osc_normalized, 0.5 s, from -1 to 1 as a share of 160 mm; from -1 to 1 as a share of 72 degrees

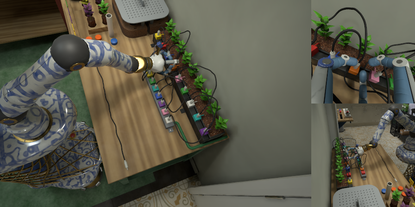R 745 95 137, 92 7 -37, 3 -99 -10, 29, tips 0 -23 133, 19 11 132, -20 11 133. Base. Camera 379 -404 929, 23 36 -90, 93 -35 9

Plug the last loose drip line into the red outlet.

[-0.617, -0.028, 0.383, 0.177, 0.075, -0.231, 0.63, 0.000, 0.016, -0.001, -0.008, -0.008, 0.006, 0.024, -0.012, 0.000, 0.000, 0.000, 0.000]
